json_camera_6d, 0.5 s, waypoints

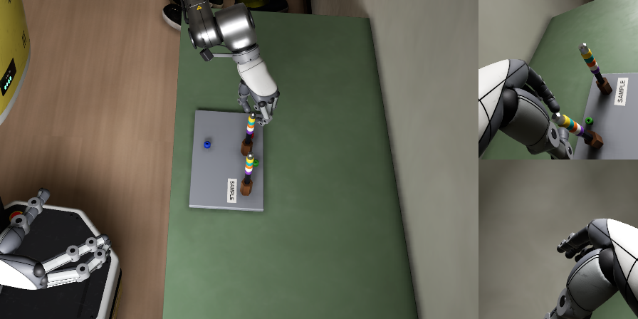R -241 85 1015, 64 -63 44, 77 57 -29, 104, tips 9 -10 133, 25 112 135, 7 113 135, -11 113 131. L 32 -103 1690, -9 59 80, -65 -64 40, 12, tips 16 -30 123, 18 -71 124, 7 -47 80, -11 -44 71. Base. Camera 1444, 9 -59 -80
{"right": {"position": [-0.241, 0.085, 1.015], "rotation": [0.069, -0.523, -0.849, 0.768, 0.572, -0.290], "gripper": 0.104, "thumb": [0.009, -0.010, 0.133], "index": [0.025, 0.112, 0.135], "middle": [0.007, 0.113, 0.135], "ring": [-0.011, 0.113, 0.131]}, "left": {"position": [0.032, -0.103, 1.690], "rotation": [-0.754, 0.487, -0.441, -0.651, -0.643, 0.403], "gripper": 0.012, "thumb": [0.016, -0.030, 0.123], "index": [0.018, -0.071, 0.124], "middle": [0.007, -0.047, 0.080], "ring": [-0.011, -0.044, 0.071]}, "base": [0.000, 0.000, 0.000]}

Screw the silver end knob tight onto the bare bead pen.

{"right": {"position": [-0.241, 0.085, 1.015], "rotation": [0.069, -0.523, -0.850, 0.768, 0.572, -0.289], "gripper": 0.104, "thumb": [0.009, -0.010, 0.133], "index": [0.025, 0.112, 0.135], "middle": [0.007, 0.113, 0.135], "ring": [-0.011, 0.113, 0.131]}, "left": {"position": [0.031, -0.103, 1.690], "rotation": [-0.754, 0.486, -0.441, -0.651, -0.643, 0.404], "gripper": 0.000, "thumb": [0.018, -0.041, 0.123], "index": [0.019, -0.062, 0.124], "middle": [0.007, -0.047, 0.080], "ring": [-0.011, -0.044, 0.072]}, "base": [0.000, 0.000, 0.000]}
